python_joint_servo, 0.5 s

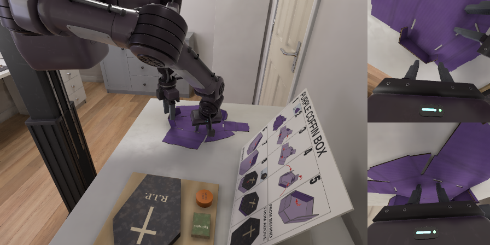R joints 82 22 -125 80 -25 18 56, 481 2 818, -7 53 -84, -99 -13 0, 38. L joints 85 17 -112 109 -69 -12 25, 345 30 872, 0 0 -100, 43 -90 0, 50. Torso joints 791. Base. Camera 388 -748 1320, 2 84 -54, 100 -3 -2
right.servo_j([1.429, 0.384, -2.179, 1.390, -0.434, 0.314, 0.979])
right.gripper.move(0.038)
left.servo_j([1.488, 0.300, -1.961, 1.896, -1.198, -0.204, 0.443])
left.gripper.move(0.050)
torso.move(0.791)
base.move(0.000, 0.000, 0.000)

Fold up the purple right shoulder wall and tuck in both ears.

right.servo_j([1.496, 0.413, -2.165, 1.467, -0.488, 0.309, 0.983])
right.gripper.move(0.000)
left.servo_j([1.480, 0.417, -1.919, 1.882, -1.158, -0.144, 0.461])
left.gripper.move(0.038)
